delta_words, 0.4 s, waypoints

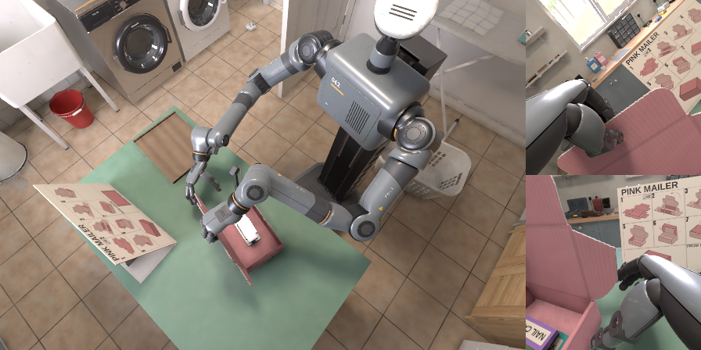R -217 998 383, 42 72 -55, -78 -2 -62, 80, tips 17 -2 124, 28 95 125, 6 95 125, -17 95 121. L -157 836 215, -21 97 -14, 80 25 55, 0, tips 17 -37 122, 24 -51 123, 6 -51 125, -13 -52 121. Base. Camera 1124, -1 91 42, 100 1 0

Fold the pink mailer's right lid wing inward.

R right 56 down 1 cw 4 tipleft 8 close 1t500500500i500500500m500500500r500500500 L right 1 down 5 tipaway 0t504474489i499513493m500511494r500506497 B500500500
